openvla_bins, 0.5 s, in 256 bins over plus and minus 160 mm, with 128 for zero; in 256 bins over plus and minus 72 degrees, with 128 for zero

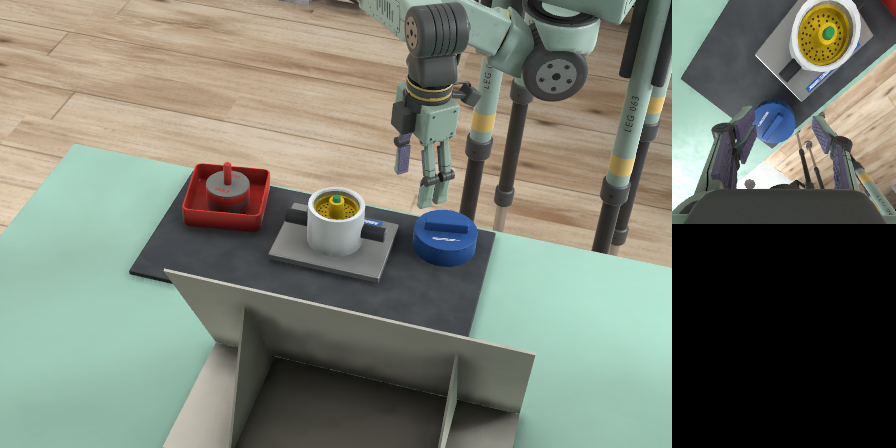R 118 -65 1622, -6 77 63, -48 -58 66, 72. Camera 1114, 4 -77 -64

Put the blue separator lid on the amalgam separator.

162 151 149 128 128 128 238
